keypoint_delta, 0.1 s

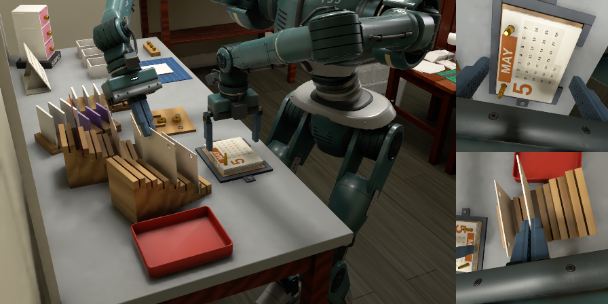R -164 508 958, 36 83 -43, -77 1 -63, 1. L 13 608 1093, -1 100 0, 92 1 39, 110. Base. Camera 1464, 0 51 86, 100 0 0

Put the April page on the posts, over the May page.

R500458501497499496504499502 L507459502483509494484490495 B500500500
